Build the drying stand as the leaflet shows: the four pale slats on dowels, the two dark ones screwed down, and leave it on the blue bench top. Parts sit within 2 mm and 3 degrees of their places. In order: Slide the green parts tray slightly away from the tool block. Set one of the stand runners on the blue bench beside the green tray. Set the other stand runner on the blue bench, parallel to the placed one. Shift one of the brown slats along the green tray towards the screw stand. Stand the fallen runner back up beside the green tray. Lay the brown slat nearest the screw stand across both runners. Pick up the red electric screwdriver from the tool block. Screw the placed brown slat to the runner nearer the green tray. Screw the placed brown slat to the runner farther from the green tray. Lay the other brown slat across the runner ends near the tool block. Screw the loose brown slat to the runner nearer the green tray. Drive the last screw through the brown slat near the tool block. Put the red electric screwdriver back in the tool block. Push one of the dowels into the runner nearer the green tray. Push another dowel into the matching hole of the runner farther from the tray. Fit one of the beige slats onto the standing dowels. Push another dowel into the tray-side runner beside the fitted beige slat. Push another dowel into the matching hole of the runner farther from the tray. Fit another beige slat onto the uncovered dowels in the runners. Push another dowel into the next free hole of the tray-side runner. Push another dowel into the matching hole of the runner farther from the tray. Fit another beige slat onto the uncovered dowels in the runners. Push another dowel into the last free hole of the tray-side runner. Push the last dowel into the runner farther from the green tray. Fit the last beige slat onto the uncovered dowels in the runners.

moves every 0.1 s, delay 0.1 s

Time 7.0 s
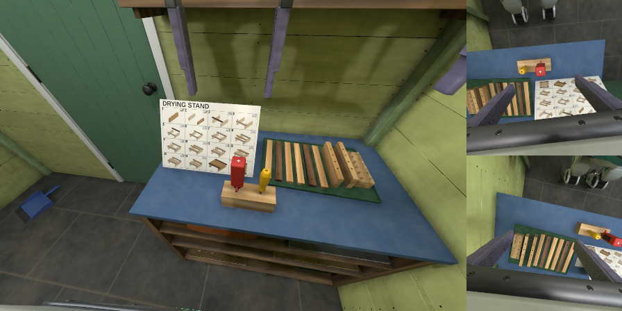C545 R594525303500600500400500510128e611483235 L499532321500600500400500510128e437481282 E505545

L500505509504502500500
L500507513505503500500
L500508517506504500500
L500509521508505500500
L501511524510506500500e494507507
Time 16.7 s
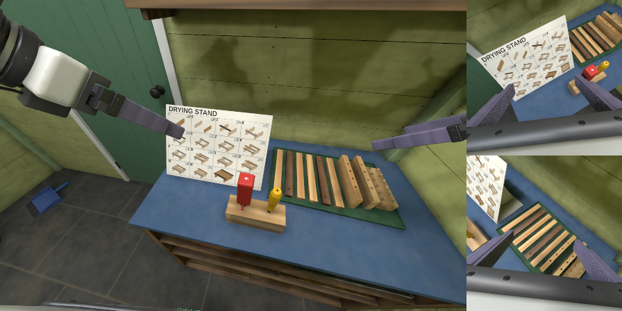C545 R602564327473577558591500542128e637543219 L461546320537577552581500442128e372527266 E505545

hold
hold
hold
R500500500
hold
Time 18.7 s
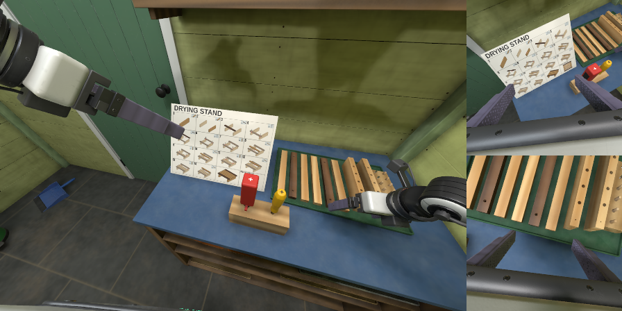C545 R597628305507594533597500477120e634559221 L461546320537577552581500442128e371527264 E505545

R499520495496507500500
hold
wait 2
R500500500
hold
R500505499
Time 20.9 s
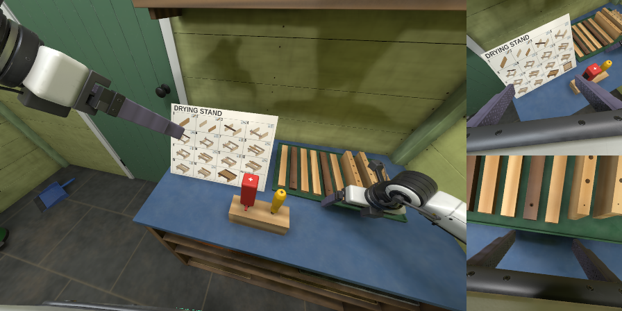C545 R600636314509595530596500471120e629570228 L461546320537577552581500442128e371527264 E505545

hold
hold
hold
R507485507501501500460
R516472516503501499460
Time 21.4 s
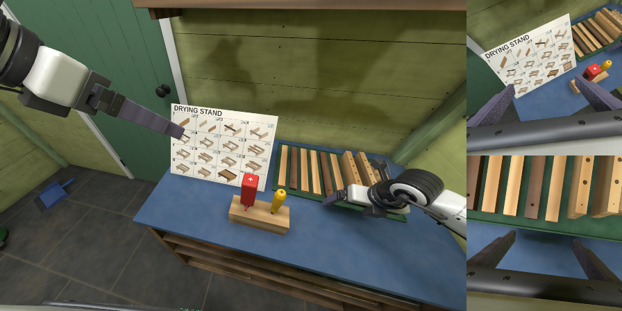C545 R600633314508595530596500471120e630569228 L461546320537577552581500442128e371527264 E505545

R523471526504500499460
R527477535504499499500
R528482541503500499460
R527486543503500498460
R526488543504500498460
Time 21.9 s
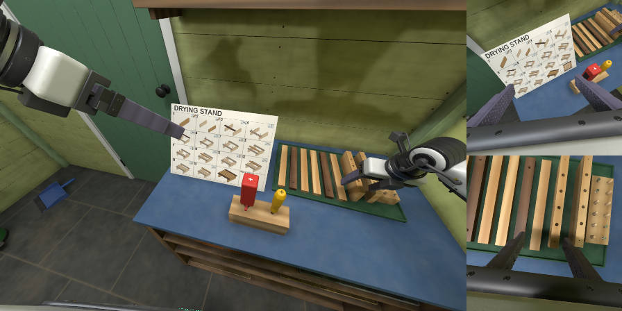C545 R614620331510593535596501471080e629567235 L461546320537577552581500442128e371527264 E505545

R526490542504500498460
R522499537504500498480
R517508529504500498500
R510508516
R503503505
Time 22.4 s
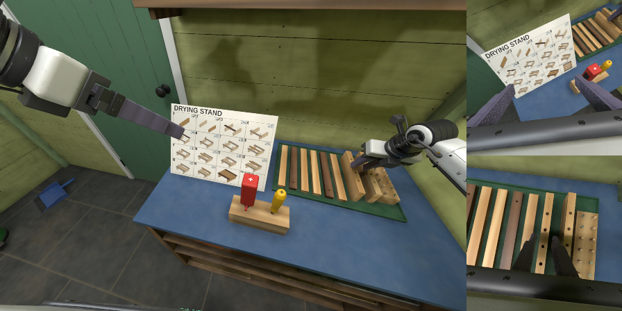C545 R625619351512590541596500471033e623570249 L461546320537577552581500442128e371527264 E505545

hold
R500500500
R500502500
R500507500
R500513500
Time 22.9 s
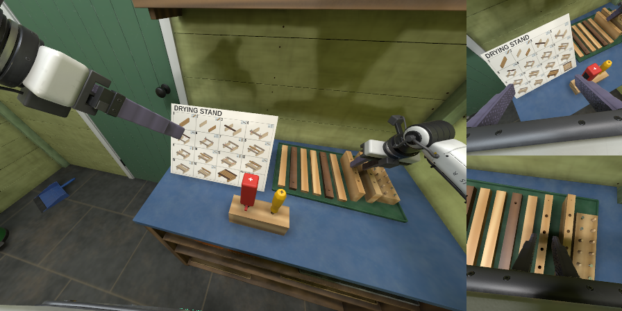C545 R626620351513590541596500471033e623570249 L461546320537577552581500442128e371527264 E505545

R500517500
R499517501501500500500
R499516501
R500514500
R500508500
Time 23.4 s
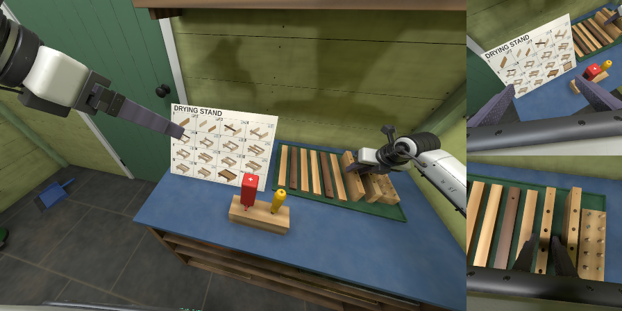C545 R625629351513590542596500471033e621573248 L461546320537577552581500442128e371527264 E505545

R500502500
hold
hold
R500500500500500500468
hold
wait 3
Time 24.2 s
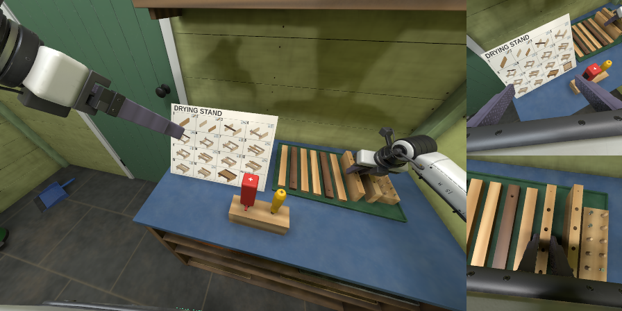C545 R625630351513590542596500471020e621574248 L461546320537577552581500442128e371527264 E505545

hold
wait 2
R499488499500499501500
R498477497500496501500
R494477494501487500500
R487484488500477500500
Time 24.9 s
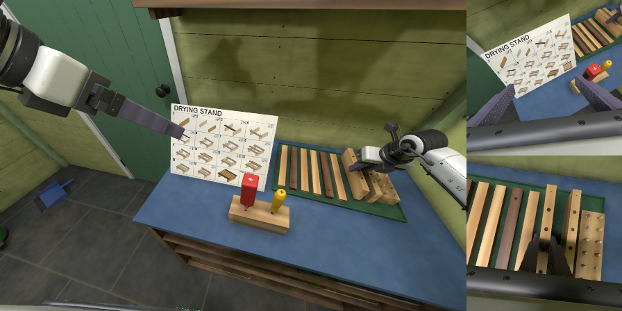C545 R624623350509590544598500480019e624571246 L461546320537577552581500442128e371527264 E505545

R482490481500473500500
R479493476500473500500
R476497472500473500500
R474499471500473500500
R473500470500474501500
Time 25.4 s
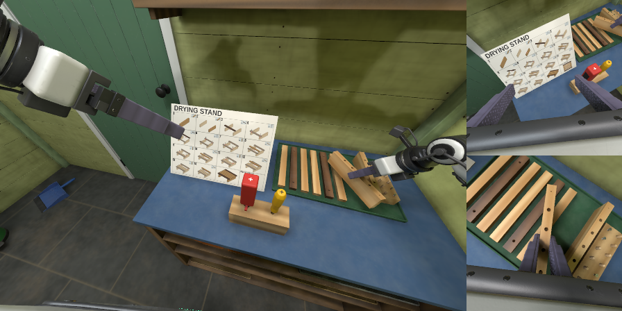C545 R613620338489590543597500526019e629566236 L461546320537577552581500442128e371527264 E505545

R472500469500474501500
R474499472500473500500
R476499477500473500500
R478499482500473500500
R480500485500473500500
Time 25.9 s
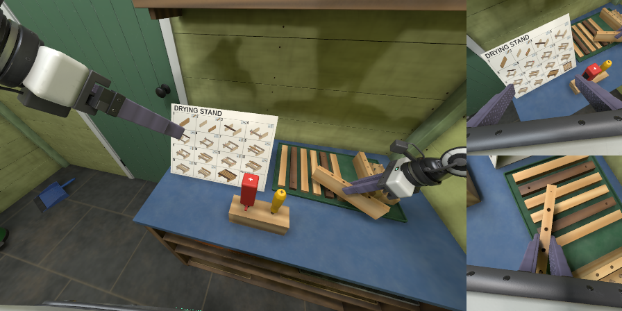C545 R598619323467589531568500573019e633561228 L461546320537577552581500442128e371527264 E505545

R480504487499473500500
R480509490500474500500
R486517493500479500500
R492522495500485500500
R497515498500492500500
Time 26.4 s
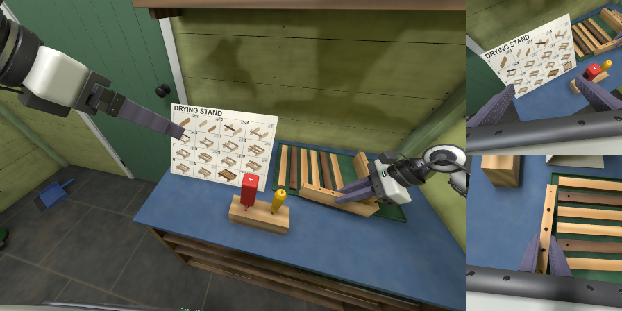C545 R590626318457589514531500595019e629567234 L461546320537577552581500442128e371527264 E505545

hold
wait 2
R500500500
hold
R501504500500499500500
R502507500
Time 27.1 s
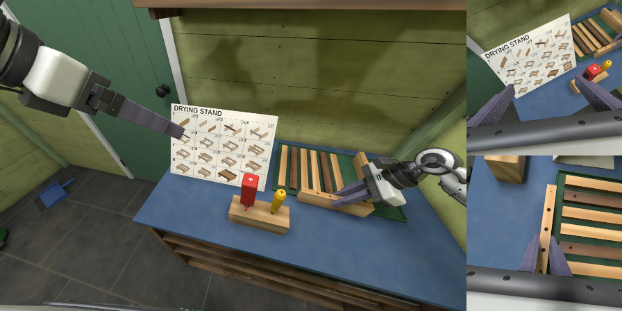C545 R589628317457590513530500596019e629568234 L461546320537577552581500442128e371527264 E505545

R501507500
R500505500501500499500
R500503499
R500502499500500500500
hold
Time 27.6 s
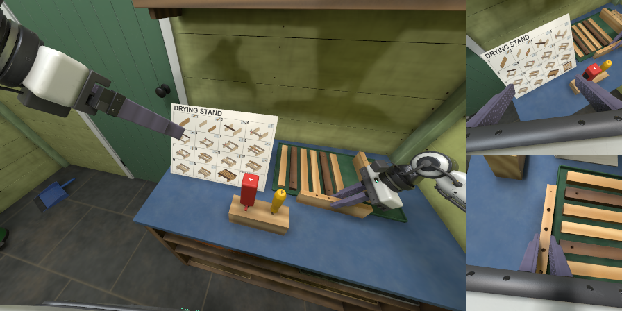C545 R590631317458590513529499596019e629569234 L461546320537577552581500442128e371527264 E505545

hold
R500500500
hold
hold
hold
R500500500500500500513
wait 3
